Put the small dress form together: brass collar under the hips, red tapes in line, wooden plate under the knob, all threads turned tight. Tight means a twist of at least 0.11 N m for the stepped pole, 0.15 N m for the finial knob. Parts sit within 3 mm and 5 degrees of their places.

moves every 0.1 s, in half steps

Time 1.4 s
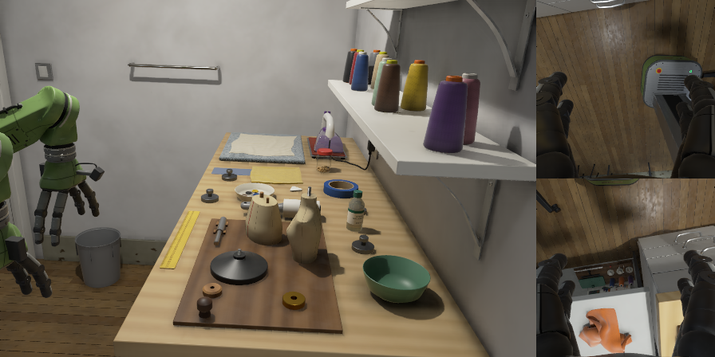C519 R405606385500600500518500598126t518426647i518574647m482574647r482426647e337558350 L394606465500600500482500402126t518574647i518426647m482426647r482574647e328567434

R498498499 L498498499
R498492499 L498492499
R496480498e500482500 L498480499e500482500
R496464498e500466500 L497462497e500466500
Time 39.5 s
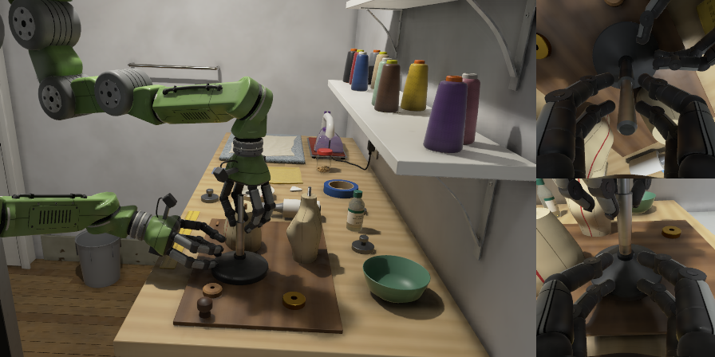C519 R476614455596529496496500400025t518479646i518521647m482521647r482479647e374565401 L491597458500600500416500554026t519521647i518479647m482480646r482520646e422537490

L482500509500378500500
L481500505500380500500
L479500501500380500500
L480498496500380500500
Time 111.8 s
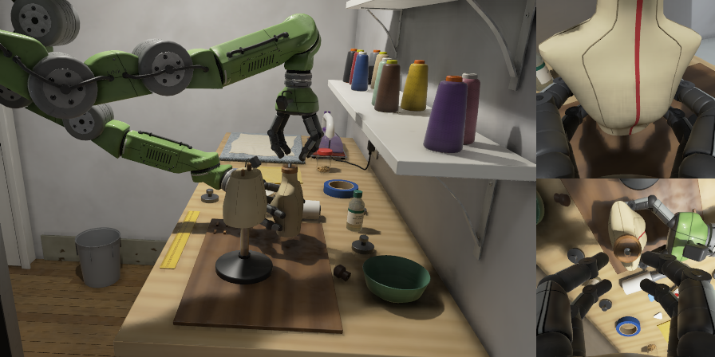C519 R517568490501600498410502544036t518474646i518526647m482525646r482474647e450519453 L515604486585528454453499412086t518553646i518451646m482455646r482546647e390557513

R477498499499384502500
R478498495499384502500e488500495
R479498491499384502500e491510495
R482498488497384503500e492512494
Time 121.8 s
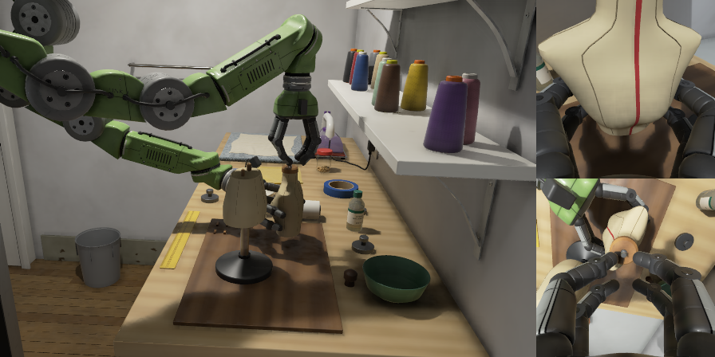C519 R516568482501600499599499516016t518484646i518516647m482516647r482484647e451534450 L515604486585528454453499412086t519553646i518451646m482455646r482546647e390558513

R487498497500552500500t500490500i500509500m500510500r500490500
hold
R497498497500494500500
R504498498499454502500i500502500
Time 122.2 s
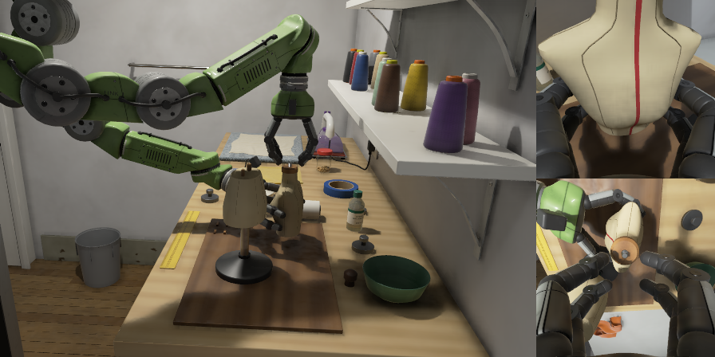C519 R515568482501600498600499495034t518474646i518525647m482525647r482475647e450534449 L515604486585528454453499412086t519553646i518451646m482455646r482546647e390558513

R511498499499412502500
R515498504499388502500
R512500507499382502500
R510498510499382502500
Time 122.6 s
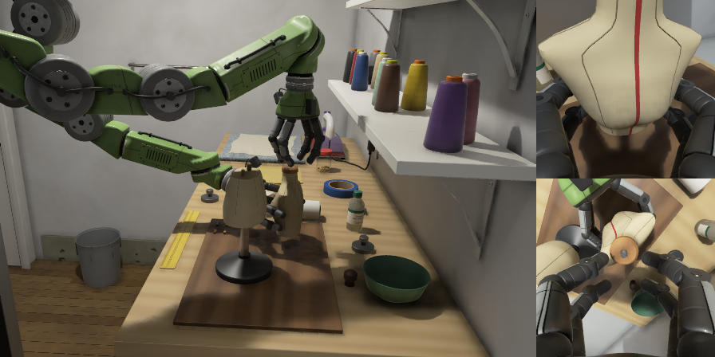C519 R518569482501600498584501554036t518474646i518526647m482526647r482474647e452529450 L515604486585528454453499412086t519553646i518451646m482455646r482546647e390558513

R505498512502382501500
R503496515502382501500
R500498516499384502500
R497496516499382502500
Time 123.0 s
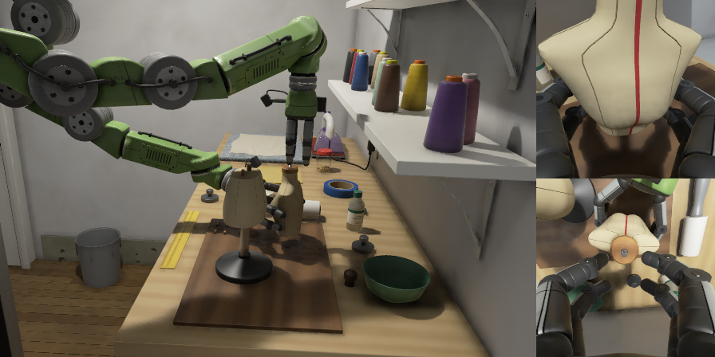C519 R520569486501600498513502599036t518474646i518526647m482526647r482474647e453524452 L515604486585528454453499412086t519553646i518451646m482455646r482546647e390558513

R492498516499382502500
R489498514500382500500
R485498511500382500500
R481500508499384502500
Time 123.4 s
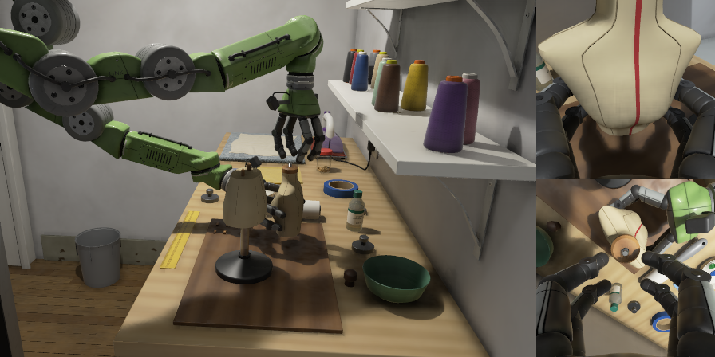C519 R519569489501600498433502574036t518474646i518526647m482526647r482474647e451521453 L515604486585528454453499412086t519553646i518451646m482455646r482546647e390558513

R478498505499382502500
R479498501499382502500
R478498498499382502500
R478498495497382503500e490500497
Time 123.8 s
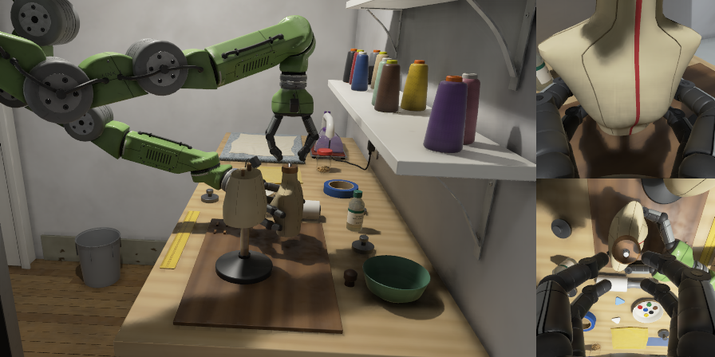C519 R515569491501600498400501497036t518474646i518526647m482526647r482474647e448519453 L515604486585528454453499412086t519553646i518451646m482455646r482546647e390558513

R479500491497382503500e493510496
R482500488499382502500e492512494
R486498483499382502500e492508491
R490498481499382502500e493502489 Le504502501
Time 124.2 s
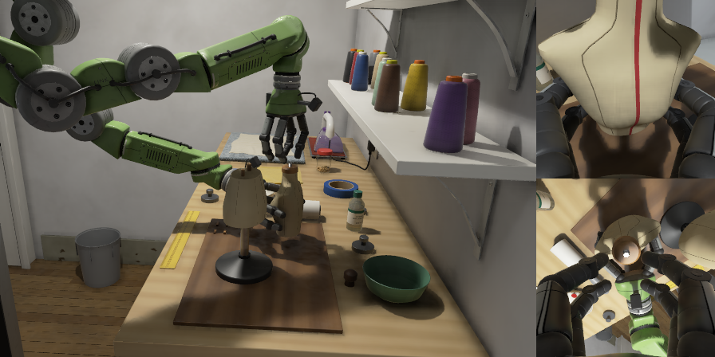C519 R511569489502600498446499416036t518474646i518526647m482526647r482474647e445521451 L515604486585528454453499412086t519553646i518451646m482455646r482546647e390558513

R491498480499384504500e499502492
R495498481499384504500e502504491
R498498480499384502500t500501500i500498500m500498500r500502500
R501498483499406502500t500507500i500495500m500495500r500505500
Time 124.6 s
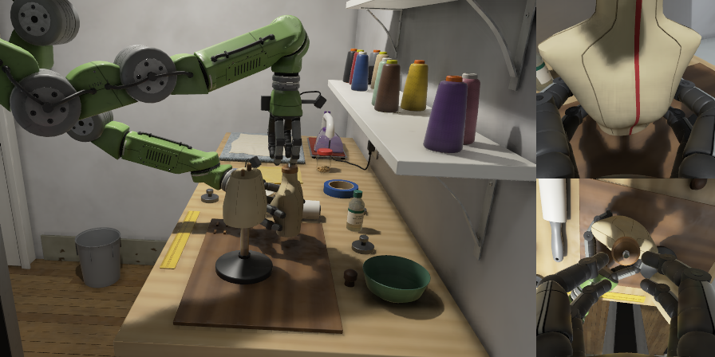C519 R511569485501600498528498404035t518474646i518525647m482526647r482474647e444521449 L515604486585528454453499412086t519553646i518451646m482455646r482546647e390558513

R502498488499438502500t500510500i500495500e504498495
R499498494500468500500t500505500i500495500m500495500r500505500e506510499 Le507496501
Rt500504500i500495500m500495500r500505500
R497496497500498500500i500495500m500495500r500505500
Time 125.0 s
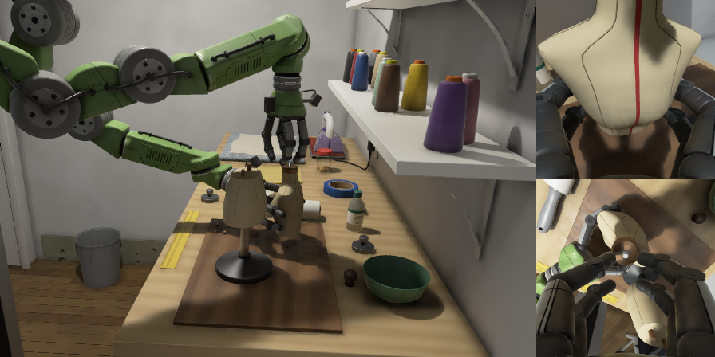C519 R511568484501600498555498416021t518482646i518519647m482520647r482480647e444522448 L515604486585528454453499412086t519553646i518451646m482455646r482546647e390557513

Rt500505499i500493498m500494498r500506498
Rt500501500i500499500m500499500r500501500
R496498499500504500500i500500501m500499500r500501500
R495500503501540498500i500501501
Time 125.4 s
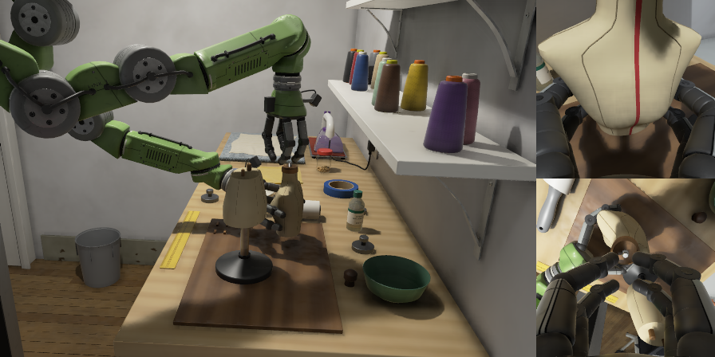C519 R511569484501600498554498416015t518485646i518516647m482516646r482484646e444522448 L515604486585528454453499412086t519553646i518451646m482455646r482546647e390557513

R493500512501586498500
R494500516501612498500t500499500
R496498517501620498500
R500498516501620498500
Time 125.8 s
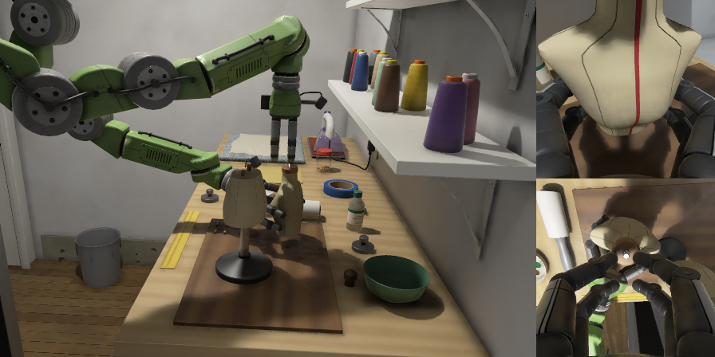C519 R511569486501600498495498400016t518484646i518516647m482516646r482484646e445525450 L515604486585528454453499412086t519553646i518451646m482455646r482546647e390557513

R504498517500620497500
R510498513501620496500
R510498510503620497500
R512498505503620497500
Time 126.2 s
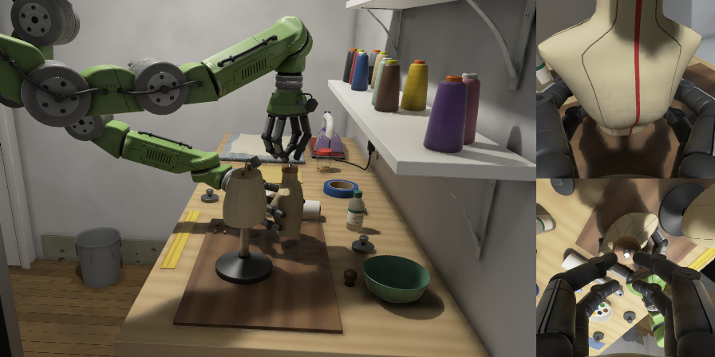C519 R513569490501600498414500449016t518484646i518516647m482515646r482484646e448528453 L515604486585528455453499412086t519553646i518451646m482455646r482546647e390557513

R514498501501620498500
R515498497501620498500
R515498494501620496500
R513498490501620496500
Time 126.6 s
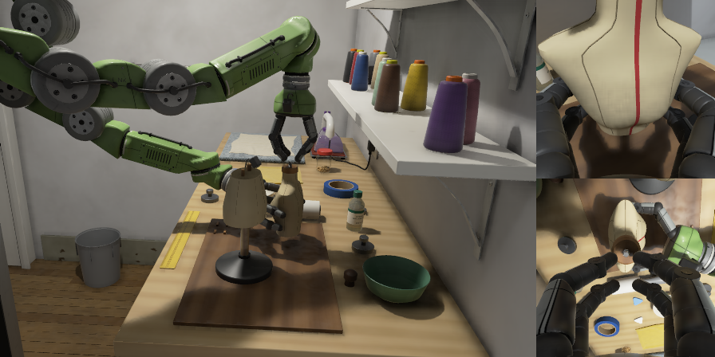C519 R517569491501600498406501534016t518484646i518516647m482515646r482484646e452528454 L515604486585528455453499412086t519553646i518451646m482455646r482546647e390557513

R511498486503620497500
R508496484503622497500
R505496481501620498500
R502498478501620498500
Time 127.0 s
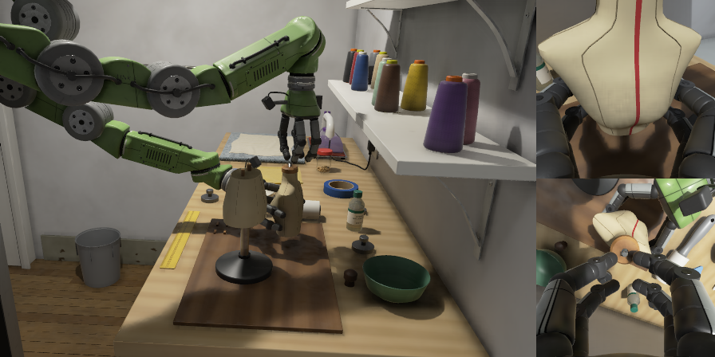C519 R519569488501600498466502594016t518484646i518516647m482515646r482484646e454529453 L515604486585528454453499412086t519553646i518451646m482455646r482546647e390557513

R499498479501620498500
R494498479501620498500
R488496480501620498500
R484500482501620498500
